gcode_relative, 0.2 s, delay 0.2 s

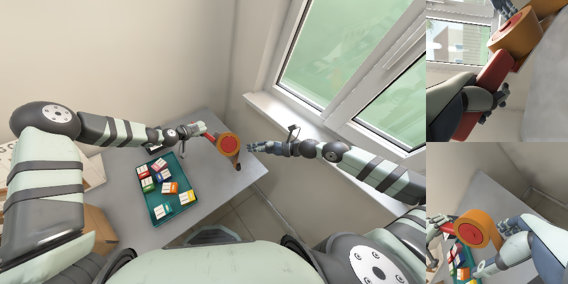R 452 -196 170, -3 100 -8, 68 -4 -74, 81, tips 13 -8 104, 18 87 105, 4 86 105, -10 87 102. L 579 10 149, 62 -17 -77, -19 91 -36, 0, tips 37 -50 91, 17 -30 92, 4 -23 69, -8 -19 66. Base. Head -4 54. Camera 129 -8 668, 59 -4 -81, -7 -100 0

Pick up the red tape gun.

T1 G91 G1 X-3.2 Y-7.7 Z11.6 A-6.4 B-8.5 C5.7 S80.6
T2 G91 G1 X0.5 Y0.1 Z27.3 A-0.2 B0.5 C0.0 S0.0
T2 M100 (thumb) 3.4 -0.5 -1.4
